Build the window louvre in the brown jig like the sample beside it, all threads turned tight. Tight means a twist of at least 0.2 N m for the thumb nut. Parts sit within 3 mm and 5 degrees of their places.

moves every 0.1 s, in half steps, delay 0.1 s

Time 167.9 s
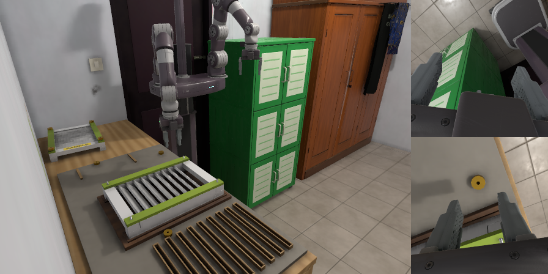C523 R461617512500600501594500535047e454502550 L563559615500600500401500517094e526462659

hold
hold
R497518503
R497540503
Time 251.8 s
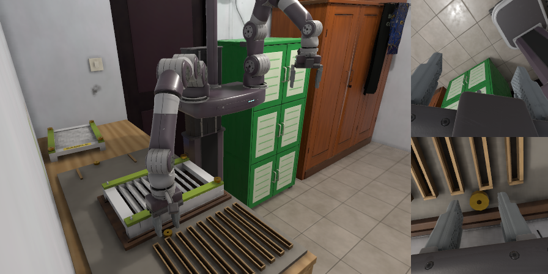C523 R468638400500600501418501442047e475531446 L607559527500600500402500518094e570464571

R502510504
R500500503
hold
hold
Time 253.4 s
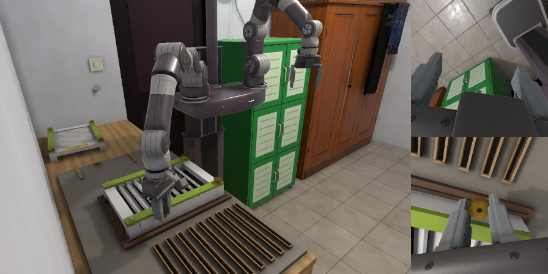C523 R465618400501600500471500404026e474514451 L607559527500600500402500518094e570464571

R483446501502402501500
R482460500500402500500
R482474503500402500500
R483486501500402500500
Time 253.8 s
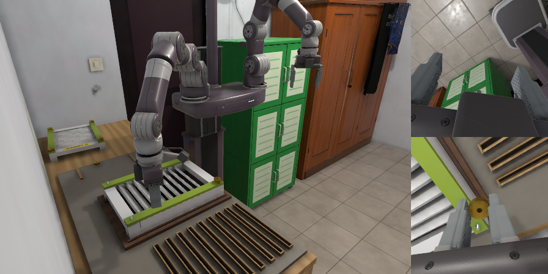C523 R461609400501600500544500410026e472509453 L607559527500600500402500518094e570464571

R485494502500402500500
R483498504500402500500
R482498503500402500500
R483498501499402502500
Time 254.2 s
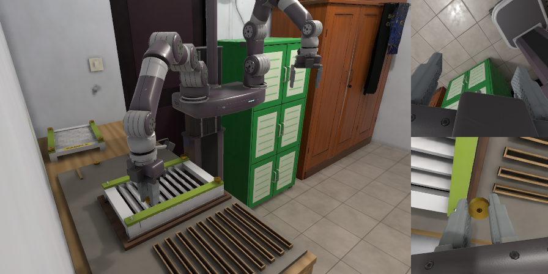C523 R458609400501600501590499456026e470510453 L607559527500600500402500518094e570464571

R485496502499402502500
R485496502500402500500
R483496501500402500500
R483498501499402502500
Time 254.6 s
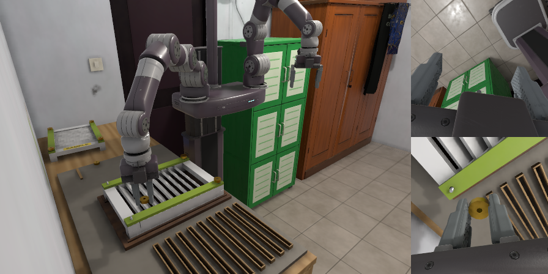C523 R453609399501600501592499539026e468511453 L607559527500600500402500518094e570464571

R485498502499402502500
R485496502500402500500
R485498502500402500500
R483500501499402502500
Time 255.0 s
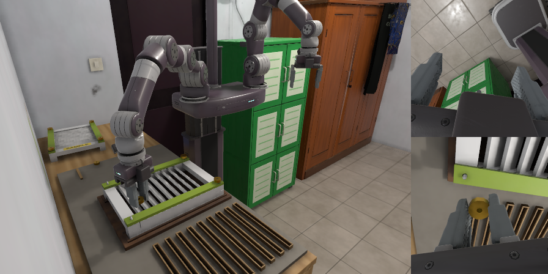C523 R450609399501600501541499591026e466512453 L607559527500600500402500518094e570464571

R483502501499402502500
R483504501500402500500
R485506502500402500500
R485506502499402502500
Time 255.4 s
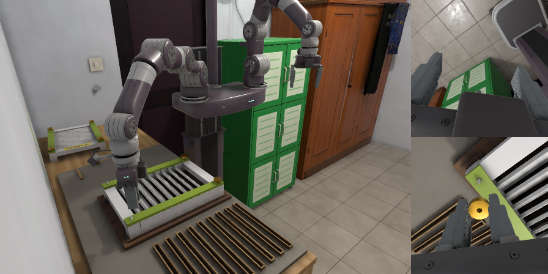C523 R446611399501600501467499595026e464515453 L607559527500600500402500518094e570464571

R485508502497406500500
R486506504500424500500
R490504502500444500500
R496500502500470500500
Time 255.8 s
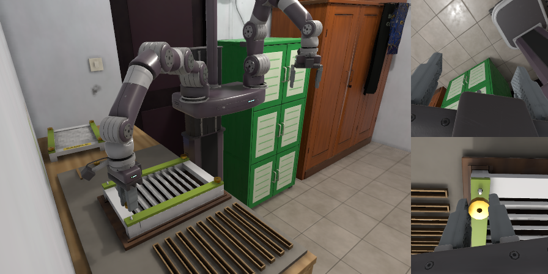C523 R443612399500600501423500564026e462516453 L607559527500600500402500518094e570464571

R500498503500490500500
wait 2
R500496503
hold
R500496503
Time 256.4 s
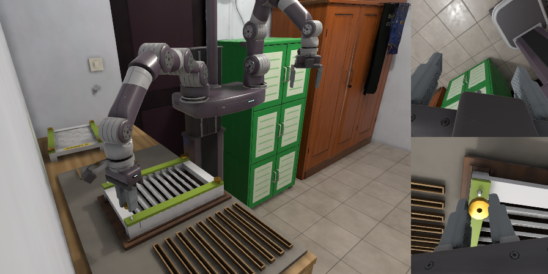C523 R443612399500600501418500557026e462517453 L607559527500600500402500518094e570464571

R500496503
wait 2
R500516503
R500534503
R500538503
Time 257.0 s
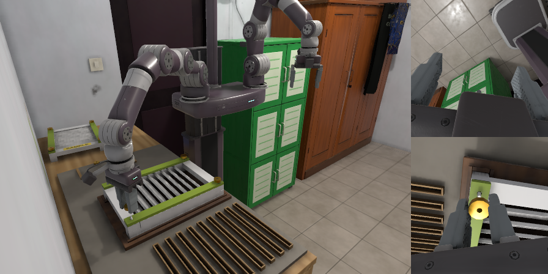C523 R443616399501600501418500557026e461520452 L607559527500600500402500518094e570464571

R500530503
R502522504
R502512504
R500508503
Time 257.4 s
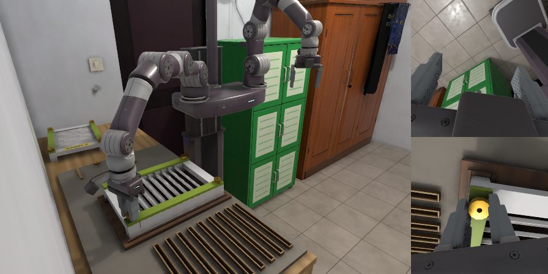C523 R443622399501600501418500557026e461523451 L608559527500600500402500518094e570464571

hold
hold
R500500503500548500500
R500500503500600500500
R500500503500616500500
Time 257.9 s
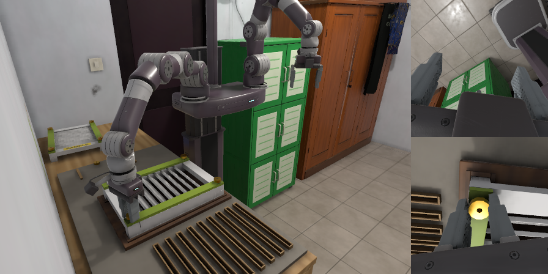C523 R443622399501600501435500576026e461524451 L607559527500600500402500518094e570464571

R500500503500618500500
R500500503500620500500
R500500503500618500500
R500500503500618500500
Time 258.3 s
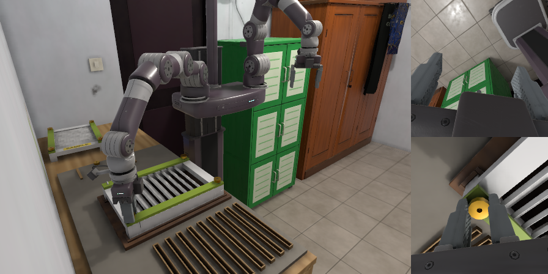C523 R443622399501600501519499598026e461524451 L607559527500600500402500518094e570464571

R500500503500618500500
R500500503500618500500
R500500503500618500500
R500500503500620500500
